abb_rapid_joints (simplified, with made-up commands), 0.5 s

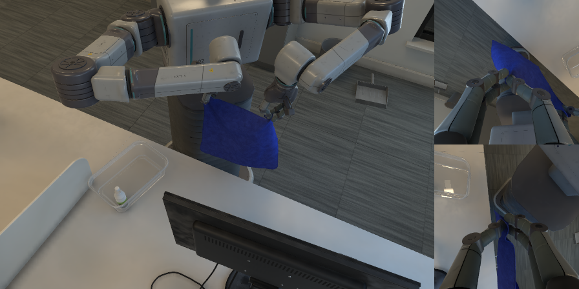R joints 113 39 -95 124 -60 94 128, 268 -93 314, -32 -7 -95, -68 71 17, 0, tips 0 -7 146, 12 4 147, -12 4 148. L joints 120 33 -102 102 -63 91 -33, 421 61 337, -15 0 -99, -16 -99 2, 0, tips 0 6 146, 12 -4 148, -12 0 146. Torso joints 245. Camera 1004 -353 1080, -56 23 -79, 33 94 4
T_ROB_R: MoveAbsJ [112.6,39.5,-95.3,123.6,-60.1,93.7,128.5], v10, fine, tool0;
T_ROB_R: g_MoveTo 0.0;
T_ROB_R: Set_thumb [0.0,-7.4,146.4];
T_ROB_R: Set_index [11.5,3.9,147.2];
T_ROB_R: Set_middle [-11.5,4.1,147.5];
T_ROB_L: MoveAbsJ [120.2,32.9,-101.8,101.5,-63.4,90.7,-33.4], v10, fine, tool0;
T_ROB_L: g_MoveTo 0.0;
T_ROB_L: Set_thumb [0.0,6.4,146.1];
T_ROB_L: Set_index [11.5,-4.3,148.3];
T_ROB_L: Set_middle [-11.5,0.0,145.6];
Set_torso [244.8];

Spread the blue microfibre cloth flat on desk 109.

T_ROB_R: Set_thumb [0.0,11.8,136.7];
T_ROB_R: Set_index [11.5,-10.2,140.7];
T_ROB_R: Set_middle [-11.5,-10.7,140.7];
T_ROB_L: MoveAbsJ [114.8,33.1,-95.6,101.1,-67.2,94.5,-87.5], v50, fine, tool0;
T_ROB_L: Set_thumb [0.0,-11.6,136.6];
T_ROB_L: Set_index [11.5,12.5,140.2];
T_ROB_L: Set_middle [-11.5,10.2,140.2];
